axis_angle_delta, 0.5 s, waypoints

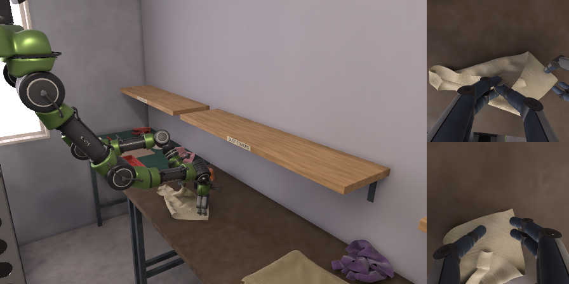R 674 -177 816, 0 0 -100, -72 -69 0, 40, tips 0 -29 146, 12 28 147, -12 28 147. L 647 -21 892, 26 2 -97, 6 -100 0, 0, tips 0 4 145, 12 -3 148, -12 -3 146. Base. Camera -34 -1310 1607, 52 78 -33, 83 -56 0

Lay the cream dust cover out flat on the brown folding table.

right position: 0.0 0.0 -2.2; gripper: 4.0; thumb: 0.0 -0.1 -0.1; index: 0.0 0.0 0.1; middle: 0.0 0.0 0.1
left position: 0.0 -0.1 0.0; rotation: 0.93 0.29 0.21 0.8; thumb: 0.0 -2.4 -1.5; index: 0.0 2.1 -1.2; middle: 0.0 1.7 -0.9
base: 0.0 0.0 0.0
